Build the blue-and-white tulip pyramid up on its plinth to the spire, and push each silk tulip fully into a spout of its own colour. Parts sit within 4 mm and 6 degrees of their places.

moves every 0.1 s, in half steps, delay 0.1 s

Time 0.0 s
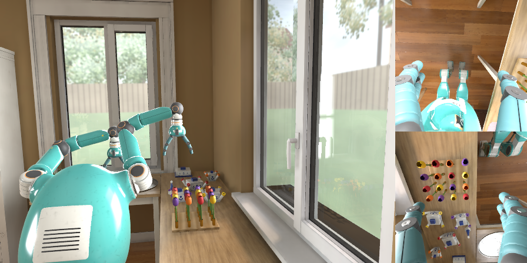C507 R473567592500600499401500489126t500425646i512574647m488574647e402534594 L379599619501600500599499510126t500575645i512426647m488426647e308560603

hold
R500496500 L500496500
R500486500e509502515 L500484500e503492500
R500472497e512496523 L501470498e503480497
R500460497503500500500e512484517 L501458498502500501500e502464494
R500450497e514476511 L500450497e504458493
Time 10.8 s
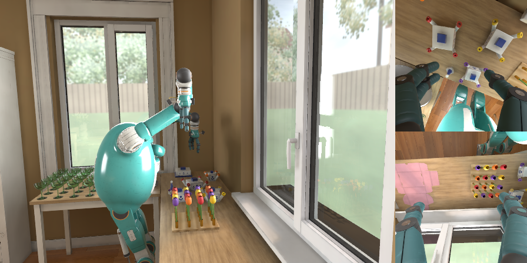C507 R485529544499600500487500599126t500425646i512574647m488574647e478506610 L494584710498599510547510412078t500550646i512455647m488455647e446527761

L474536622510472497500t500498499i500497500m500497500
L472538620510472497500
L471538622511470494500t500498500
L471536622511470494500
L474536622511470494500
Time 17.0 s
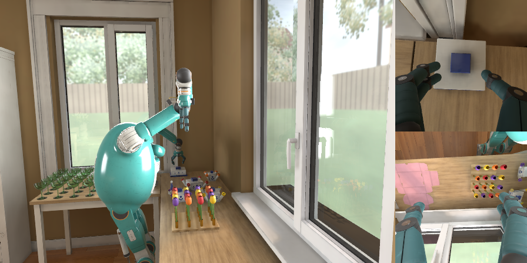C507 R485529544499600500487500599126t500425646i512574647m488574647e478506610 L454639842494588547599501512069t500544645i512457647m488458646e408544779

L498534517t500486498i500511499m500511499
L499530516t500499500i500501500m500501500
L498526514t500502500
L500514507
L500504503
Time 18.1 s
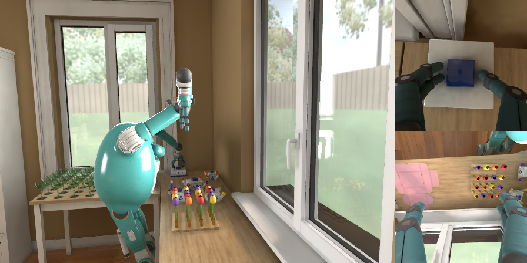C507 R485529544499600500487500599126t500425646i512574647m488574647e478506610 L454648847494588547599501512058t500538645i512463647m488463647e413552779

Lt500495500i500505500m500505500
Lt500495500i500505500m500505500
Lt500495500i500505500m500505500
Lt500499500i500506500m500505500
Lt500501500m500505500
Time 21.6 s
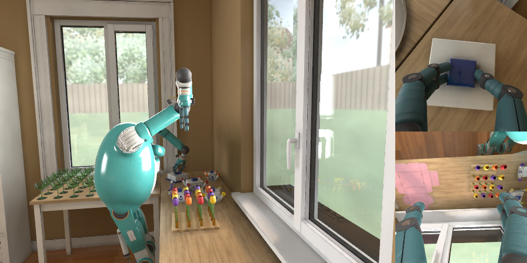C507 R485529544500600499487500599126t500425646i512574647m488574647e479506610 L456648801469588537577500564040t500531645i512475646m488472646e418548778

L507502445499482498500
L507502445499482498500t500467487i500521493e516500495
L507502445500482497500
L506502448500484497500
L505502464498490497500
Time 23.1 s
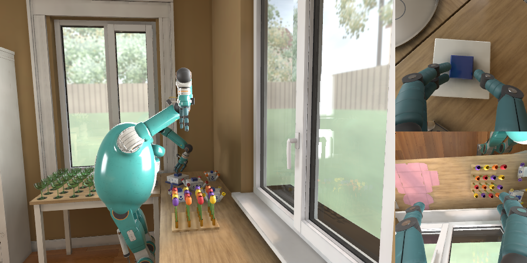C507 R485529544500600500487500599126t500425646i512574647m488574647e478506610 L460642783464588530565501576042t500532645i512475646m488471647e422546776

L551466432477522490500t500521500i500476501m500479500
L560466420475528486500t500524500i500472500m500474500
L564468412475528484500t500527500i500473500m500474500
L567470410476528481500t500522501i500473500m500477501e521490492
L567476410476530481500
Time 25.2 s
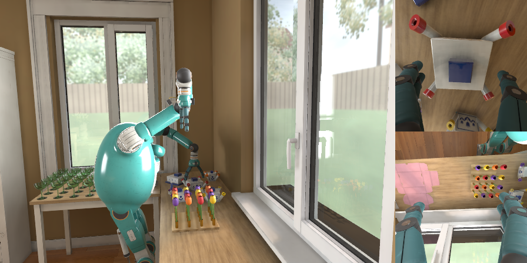C507 R485529544499600500487500599126t500425646i512574647m488574647e479506610 L492647740499600500594501535126t500575646i512426646m488426647e434553771

L498534501t500497500i500503500m500503500e508512494
L500518500t500491502i500507502m500507502
Lt500480504i500516504m500516504
Lt500499500i500502500m500501500
Lt500507497i500495498m500495498
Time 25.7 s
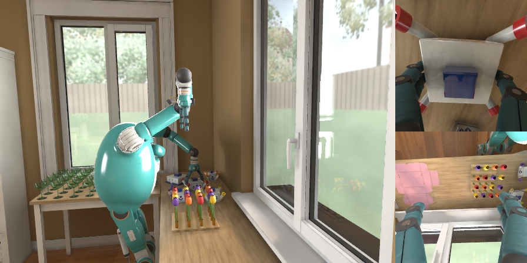C507 R485529544500600500487500599126t500425646i512574647m488574647e478506610 L492654740500600500594500535111t500563648i512436649m488435649e436557770

Lt500505498i500496498m500495498
Lt500489501i500508501m500507501
Lt500474503i500520503m500520503
Lt500496498i500502499m500502499
Lt500501499i500499500m500497499
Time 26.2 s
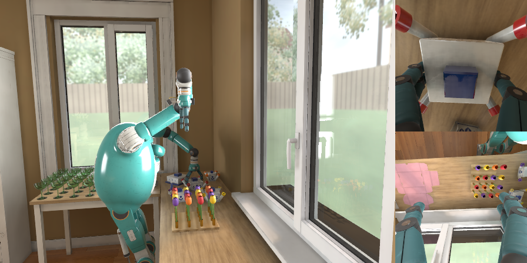C507 R485529544499600500487500599126t500425646i512574647m488574647e478506610 L492654740500600500594500535106t500560648i512438648m488437649e436557770

Lt500490500i500508501m500506501
Lt500477502i500518503m500516503
Lt500473501i500521503m500520503
L500496500t500472500i500523502m500521502
L499474498
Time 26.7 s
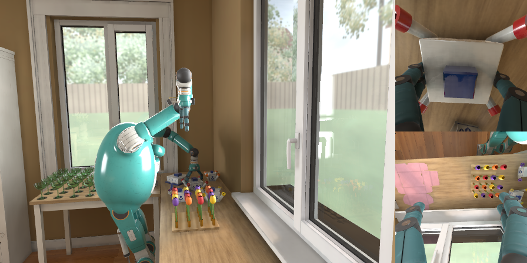C507 R485529544500600500487500599126t500425646i512574647m488574647e478506610 L492654740499600500594501535104t500559647i512438648m488438648e436557770

L497450502i500522501
L487432520500494497500
L467428542500486500500
L451426564500478500500
L441426579500476500500
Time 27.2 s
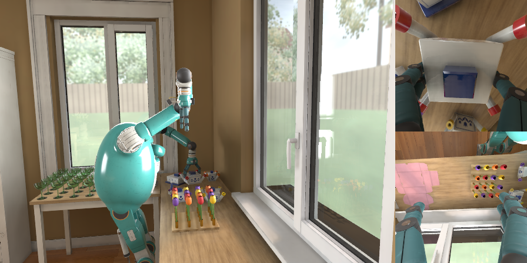C507 R485529544500600500487500599126t500425646i512574647m488574647e478506610 L487640746500600500591500542104t500559647i512438648m488438648e429549774

L431436589498476501500
L428444591498476501500
L425458593500474503500
L426472595500474500500
L431494591500474500500
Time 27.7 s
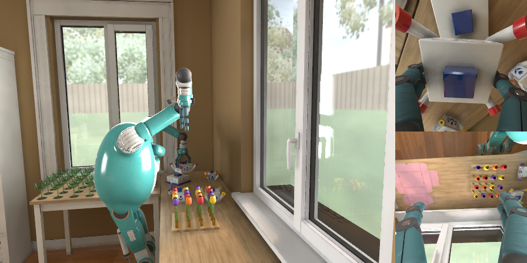C507 R485529544500600500487500599126t500425646i512574647m488574647e478506610 L468626771500600500578500562104t500559647i512438648m488438648e405534778

L440512580501476502500
L459526553501482502500
L479530528500490500500
L491520512500496500500
hold
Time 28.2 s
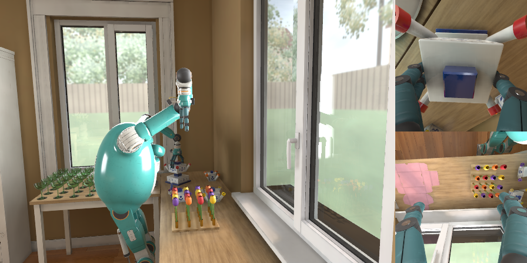C507 R485529544499600500487500599126t500425646i512574647m488574647e478506610 L457631787500600499567501574104t500559647i512438648m488438648e396530778

hold
hold
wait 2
L500494497i500523502m500519502
hold
hold
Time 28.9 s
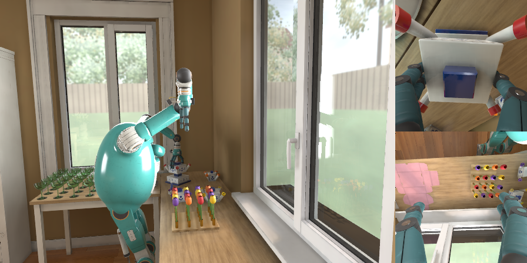C507 R485529544499600500487500599126t500425646i512574647m488574647e478506610 L457632787500600500567500574104t500559647i512438648m488438648e396530778

hold
L502504499500496500500
L503512498499496498500
L502514499499498498500
L500512500
L499514498
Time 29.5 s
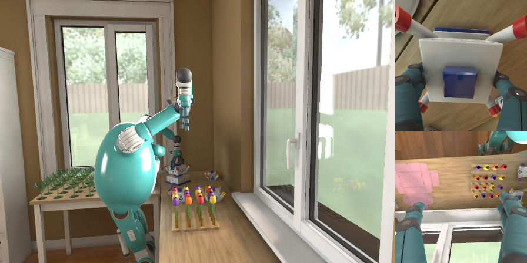C507 R485529544499600500487500599126t500425646i512574647m488574647e478506610 L457634787500600499565500576104t500559647i512438648m488438648e397532778

L499516498
L500516500
L502516499
L500508497
L499500498
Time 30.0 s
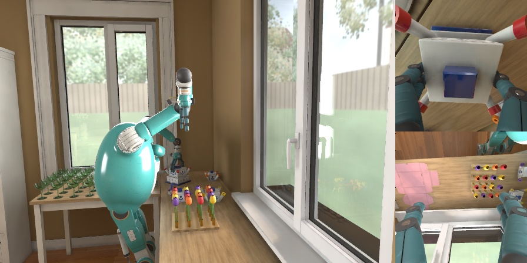C507 R485529544499600500487500599126t500425646i512574647m488574647e478506610 L457640787501600499565500576104t500559647i512438648m488438648e399534779

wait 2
L498502501t500486501i500512502m500509501
L498500501t500499500i500500501m500500501
L500498500t500502500i500499500m500499500
L500496500t500503500i500498500m500498500
L500484500t500503500i500497500m500497500
L500470500t500499500i500500501m500500501
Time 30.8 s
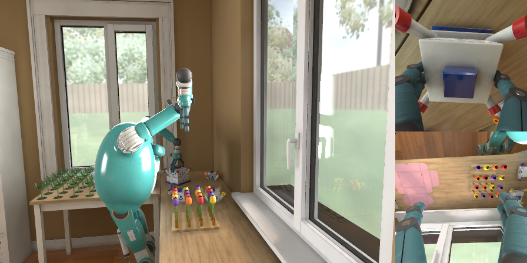C507 R485529544499600500487500599126t500425646i512574647m488574647e478506610 L457639787500600499565500576110t500562647i512435647m488435648e399534779

L502452496t500502500i500499500m500499500
L509440486497504500500t500504500i500501500
L532442456490514500500t500505500i500500499m500500499
L554452422484524499500t500504499i500499499
L567464403483526498500
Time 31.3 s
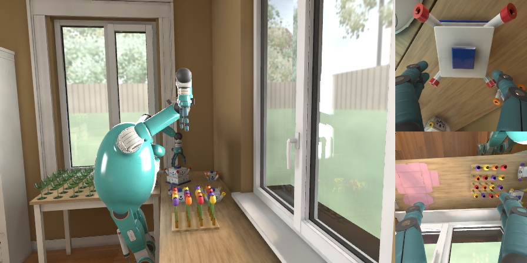C507 R485529544500600500487500599126t500425646i512574647m488574647e478506610 L462626780501600494570503571115t500566646i512435647m488434648e396530778

L572474396484524495500m500499499e551512502
L574484392484524495500e562516499
L574488392484524495500t500501500e566530498
L574494392484522495500e572532493
L573504391485522494500
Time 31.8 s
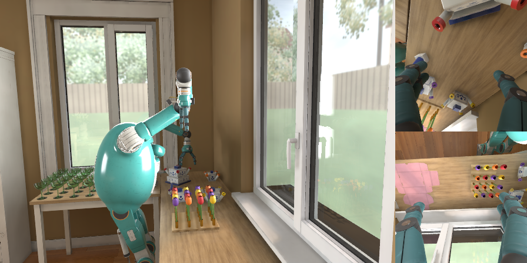C507 R485529544500600500487500599126t500425646i512574647m488574647e478506610 L482620750502598479585509551117t500568646i512433647m488433647e410535778

L576506391486522491500
L574510392484522492500
L573514393484522492500
L573520393486522491500
L571526395486520488500
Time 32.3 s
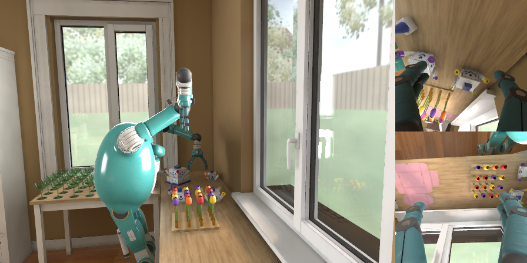C507 R485529544499600500487500599126t500425646i512574647m488574647e478506610 L502623720502594465595509531118t500568646i512433647m488433647e434546772

L569530396486520488500
L561536402486520488500
L554540412486518488500e557544445
L539536436488514491500
L525528456492510493500
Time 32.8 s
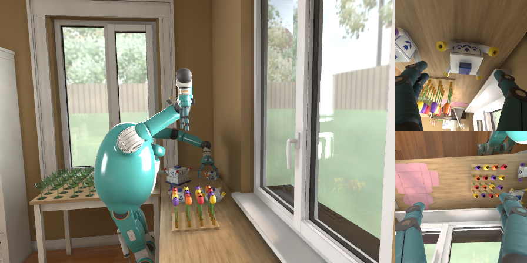C507 R485529544500600500487500599126t500425646i512574647m488574647e478506610 L519632693504588452599502512118t500568646i512433647m488433647e453559758

L509520478
hold
hold
hold
hold
hold
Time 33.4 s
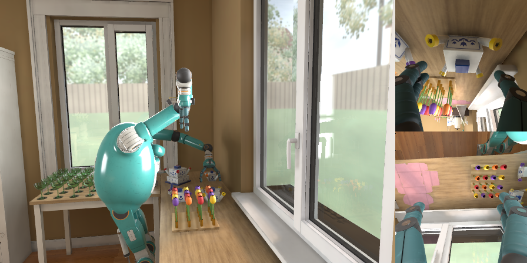C507 R485529544499600500487500599126t500425646i512574647m488574647e478506610 L521635689504587450600500509118t500568646i512433647m488433647e456563753

hold
L501500502
hold
L500500500
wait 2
L503516490
L506534478
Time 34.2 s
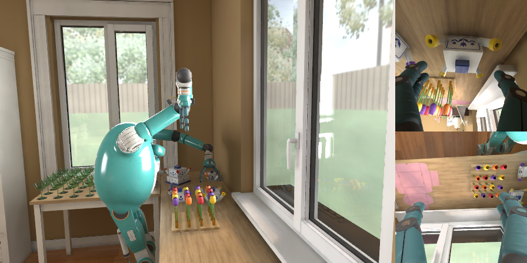C507 R485529544500600500487500599126t500425646i512574647m488574647e478506610 L521636689504587450600500509118t500568646i512433647m488433647e456563753

L507548470
L508552467
L506552468
L503548470t500495500i500504500m500504500
L502538476499500498500m500505500
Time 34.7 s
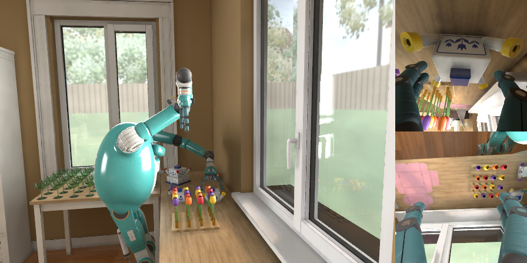C507 R485529544499600500487500599126t500425646i512574647m488574647e478506610 L523649681504587450600501509118t500568646i512433647m488433647e460571746

L501528484t500495500i500504500
L500516493t500495501i500504501m500504501
L500506497t500500499i500501500m500501500
Lt500495501i500506501m500506501
Lt500484502i500514501m500514501
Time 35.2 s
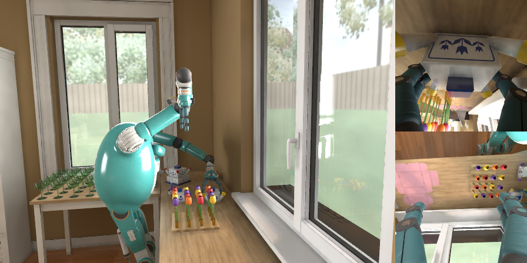C507 R485529544500600500487500599126t500425646i512574647m488574647e478506610 L523654678504586450600500508106t500562646i512439647m488439647e461575742

Lt500498501i500501500m500501500
Lt500502499i500499499m500499499
Lt500502499i500501499m500501499
Lt500487500i500511500m500511500
Lt500473499i500521500m500522500
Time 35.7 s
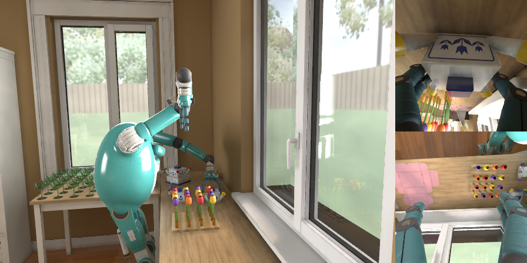C507 R485529544499600500487500599126t500425646i512574647m488574647e478506610 L523654678504586450600500509096t500558646i512444647m488444647e461575742

Lt500497499i500498500m500498500
Lt500493499i500505500m500506500
Lt500482499i500514500m500514500
L499494498t500472497i500523499m500523499
L500474500t500473498
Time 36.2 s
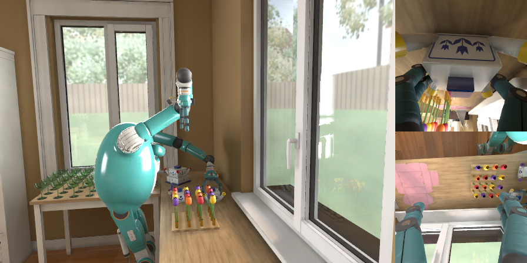C507 R485529544499600500487500599126t500425646i512574647m488574647e478506610 L523654678504586450600500509089t500553646i512447647m488447647e461575742

L500452503502502499500t500471497i500523499m500523499
L492446516506514495500m500524499
L480452533511528492500m500523499
L466452555514542489500
L457448572517552490500
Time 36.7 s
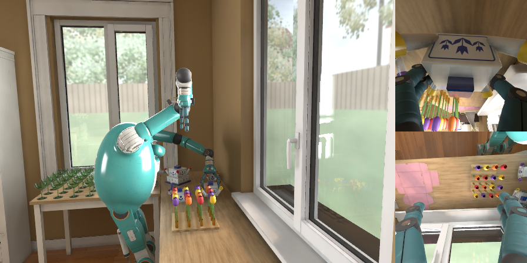C507 R485529544500600500487500599126t500425646i512574647m488574647e478506610 L520643683501589455600496494088t500552646i512447647m488447647e461568747

L449446585517556490500
L445446591518556491500
L442448593517556492500
L441450594515558496500
L441452599514558499500
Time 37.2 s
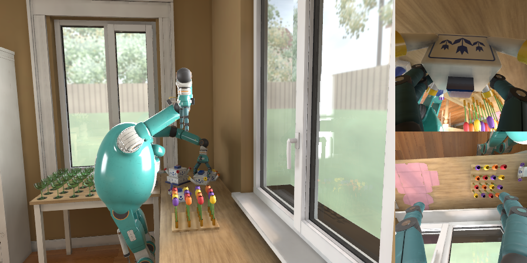C507 R485529544499600500487500599126t500425646i512574647m488574647e478506610 L505630708491596473582492443088t500552646i512447647m488447647e451555760

L440454600513558500500
L440456600511558502500e448458534
L440458600511558504500e447458529
L438464601510558507500e449466525
L440466600509560508500e447470522
